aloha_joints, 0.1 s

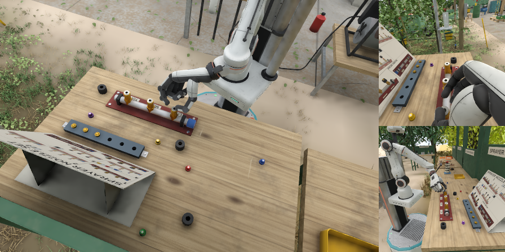R joints -20 -14 140 -85 55 149, 551 1 96, 65 10 -76, 16 -99 0, 11, tips 24 43 155, 25 91 156, 9 61 105, -14 57 94, -30 55 84. Torso joints 399. Camera 946 340 767, -47 -29 -83, -64 76 9
[-0.346, -0.241, 2.447, -1.480, 0.962, 2.596, 0.08, 0.024, 0.043, 0.155, 0.025, 0.091, 0.156, 0.009, 0.061, 0.105, -0.014, 0.057, 0.094, -0.030, 0.055, 0.084, 0.399]

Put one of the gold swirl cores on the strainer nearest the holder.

[-0.186, -0.217, 2.361, -1.316, 0.766, 2.279, 0.10, 0.024, 0.041, 0.155, 0.024, 0.090, 0.156, 0.009, 0.062, 0.105, -0.014, 0.057, 0.094, -0.030, 0.055, 0.085, 0.399]
